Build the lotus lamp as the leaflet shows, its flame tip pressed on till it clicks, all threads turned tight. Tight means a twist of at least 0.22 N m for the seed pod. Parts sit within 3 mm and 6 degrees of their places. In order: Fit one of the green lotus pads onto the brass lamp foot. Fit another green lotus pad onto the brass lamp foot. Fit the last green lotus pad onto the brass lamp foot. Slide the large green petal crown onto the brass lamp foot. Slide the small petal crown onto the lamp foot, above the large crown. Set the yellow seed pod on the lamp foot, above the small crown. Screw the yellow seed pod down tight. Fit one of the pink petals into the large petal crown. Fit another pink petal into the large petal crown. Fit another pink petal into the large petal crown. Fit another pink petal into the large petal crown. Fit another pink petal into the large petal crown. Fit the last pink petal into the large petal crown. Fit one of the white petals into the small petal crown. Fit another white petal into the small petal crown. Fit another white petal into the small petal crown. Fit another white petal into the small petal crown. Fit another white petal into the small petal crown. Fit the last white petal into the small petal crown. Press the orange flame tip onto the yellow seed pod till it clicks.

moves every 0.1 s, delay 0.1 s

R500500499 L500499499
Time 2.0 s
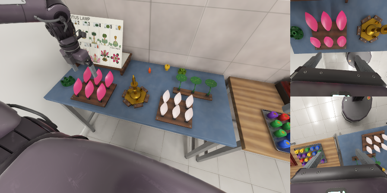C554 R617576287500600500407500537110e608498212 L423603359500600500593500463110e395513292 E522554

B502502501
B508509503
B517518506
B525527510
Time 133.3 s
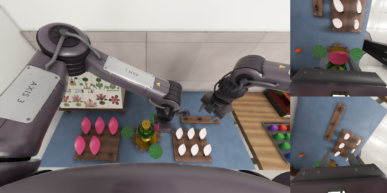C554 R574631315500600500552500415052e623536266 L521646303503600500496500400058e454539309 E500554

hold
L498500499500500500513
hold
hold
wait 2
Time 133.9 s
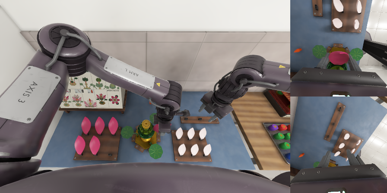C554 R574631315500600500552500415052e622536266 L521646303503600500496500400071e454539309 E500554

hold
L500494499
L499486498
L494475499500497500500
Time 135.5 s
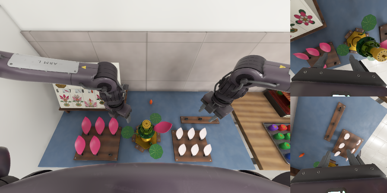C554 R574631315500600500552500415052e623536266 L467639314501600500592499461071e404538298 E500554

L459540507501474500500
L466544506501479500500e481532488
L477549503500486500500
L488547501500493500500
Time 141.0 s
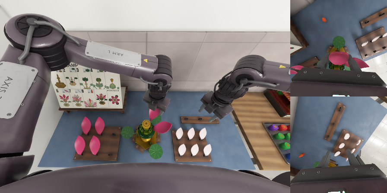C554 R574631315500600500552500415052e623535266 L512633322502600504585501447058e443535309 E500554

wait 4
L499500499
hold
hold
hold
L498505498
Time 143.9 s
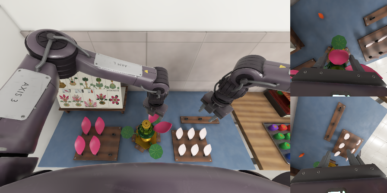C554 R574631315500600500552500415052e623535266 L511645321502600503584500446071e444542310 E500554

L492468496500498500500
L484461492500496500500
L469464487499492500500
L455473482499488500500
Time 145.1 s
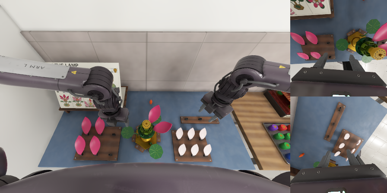C554 R574631315500600500552500415052e623536266 L465635303501600501599500488071e398538293 E500554

L451526480500493500500e461518460
L451527480500497500500e462524453
L452528481e465525447
Re499499502 L455530482e474523448
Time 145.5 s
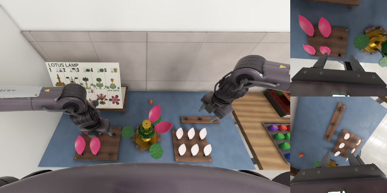C554 R574631315500600500552500415052e623536266 L441649294501600500600499499071e376550268 E500554

L467538487e487521466
L480546492e498517491
L491543497500500501500e503515507
L498534500e506513513
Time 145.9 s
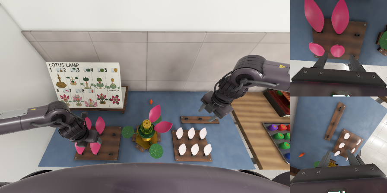C554 R574631315500600500552500415052e624535267 L429665289501600500600499499071e373556260 E500554

L501524499
L501516499
L501508498
hold
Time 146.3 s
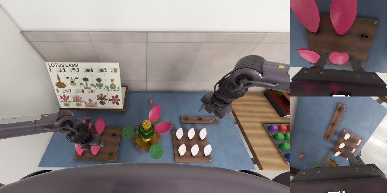C554 R574631315500600500552500415052e623535266 L429677289500600499600500499071e375561264 E500554

hold
L500499500
hold
hold
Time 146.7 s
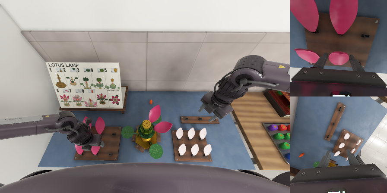C554 R574631315500600500552500415052e623535266 L429677289500600500600500499071e375561264 E500554

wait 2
L500500499
L501500499
hold
L501500499
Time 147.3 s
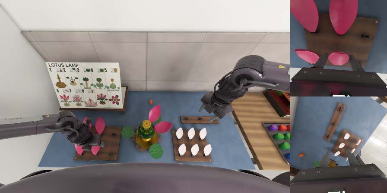C554 R574631315500600500552500415052e623535266 L429677289500600500600500499071e375561264 E500554

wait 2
L500500499500500500460
L500500499500500500460
L500499499501500500460
hold
L500500499500500500460
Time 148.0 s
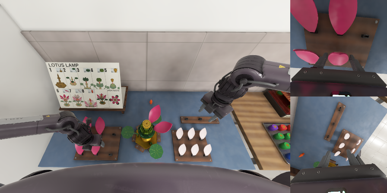C554 R574631315500600500552500415052e623535266 L429677289500600500600500499066e375561264 E500554

L500500499500500500490
L500499499500500500490
L500492499500500500490
L500483499
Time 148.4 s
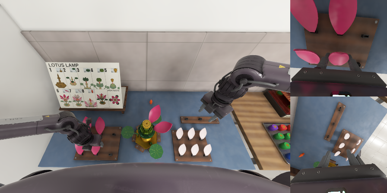C554 R574631315500600500552500415052e623535266 L429677289500600500600500499058e375561264 E500554

L502471499500502500500
L507463499500507500500
L522462498500520500500
L538463498499534500500
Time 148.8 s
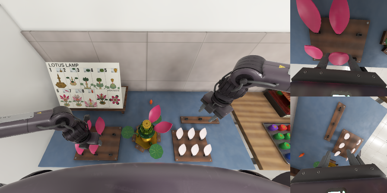C554 R574631315500600500552500415052e623535266 L431666289500600500600500494058e373557260 E500554

L546467498499542500500
L549471498499545500500e530493553
L550472497499545499500e537489553
Re499500502 L550472496499545499500e544480551
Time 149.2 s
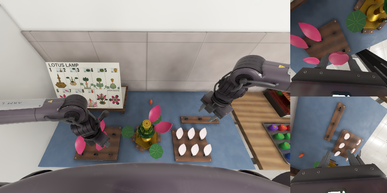C554 R574631315500600500552500415052e623535266 L452649288501600499574499432058e386553283 E500554

L549472495500546499500e550473547
L549472495500545498500e553467538
L549472496500545498500e553465529
L548472497500545498500e551471521
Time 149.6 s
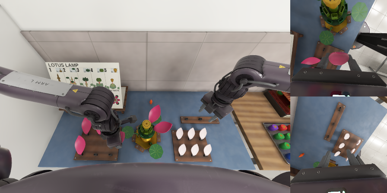C554 R574631315500600500552500415052e623536266 L474637287501600498512498401058e409539301 E500554

L548472497500545498500e547478515
L548473497500545498500e546480510
L548475497500545498500e546480506
L546481497500543498500e543484503
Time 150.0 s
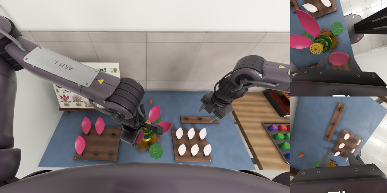C554 R574631315500600500552500415052e623535266 L495625286501600497445498416058e430529306 E500554

L537504497500535498500e538499504
L526527497500525498500e532511505
L513531499500514498500e519516505
L504523500501505498500e509514503
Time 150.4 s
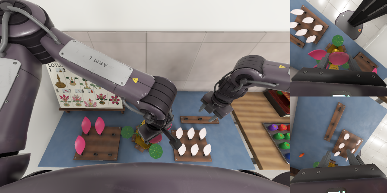C554 R574631315500600500552500415052e622535266 L510629285501600495413499451058e444532308 E500554

L499512499501501499500
L498503498
L499500498500500500500
hold
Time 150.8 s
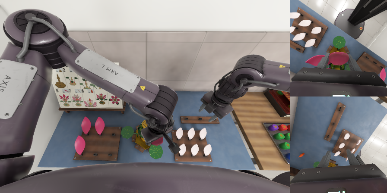C554 R574631315500600500552500415052e623535266 L511634285502600496411500454058e446533308 E500554

hold
hold
hold
hold
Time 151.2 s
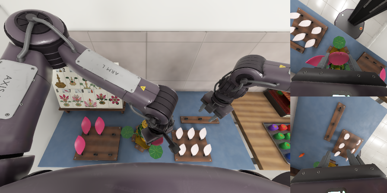C554 R574631315500600500552500415052e623535266 L511634285502600496411500454058e446533308 E500554

L498499499
L497499499
L498499499
hold
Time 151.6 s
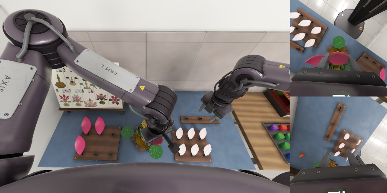C554 R574631315500600500552500415052e623535266 L511634285502600496411500453058e445533308 E500554

hold
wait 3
L498506500
L497512500
L498515500500499501500
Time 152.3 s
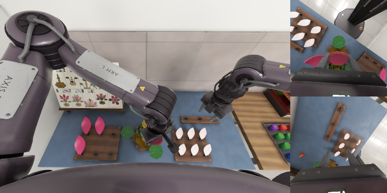C554 R574631315500600500552500415052e623535266 L510636286502600496411500454058e445535309 E500554

L499515501
L499515500
L499513499
L499511499
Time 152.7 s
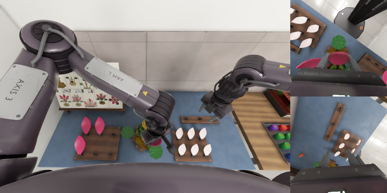C554 R574631315500600500552500415052e623535266 L510642286501600495412499453058e447538309 E500554

L499508499
L499504499
hold
L499500499
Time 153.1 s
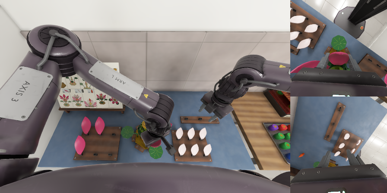C554 R574631315500600500552500415052e623535266 L510646286501600496412499453058e448540310 E500554

hold
L499500499500500500513
hold
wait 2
L499498499
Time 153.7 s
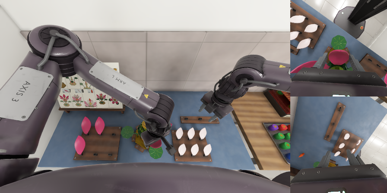C554 R574631315500600500552500415052e623535266 L510646286501600496412499453071e448541309 E500554

L499490499
L497480500500499500500
L492468502500494500500
L485459505500487500500e475476495
